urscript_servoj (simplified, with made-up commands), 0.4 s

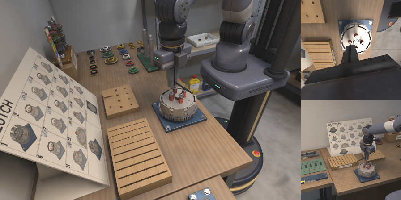R joints -26 26 91 0 63 99, 438 184 1020, 1 0 -100, -96 -29 -1, 4. Torso joints 525. Base. Camera 635 631 1344, -20 -75 -63, -95 31 -8
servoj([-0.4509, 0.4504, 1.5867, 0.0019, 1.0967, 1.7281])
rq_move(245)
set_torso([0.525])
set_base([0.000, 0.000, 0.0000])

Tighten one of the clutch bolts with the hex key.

servoj([-0.4490, 0.4547, 1.5878, 0.0063, 1.0946, 0.7522])
rq_move(254)
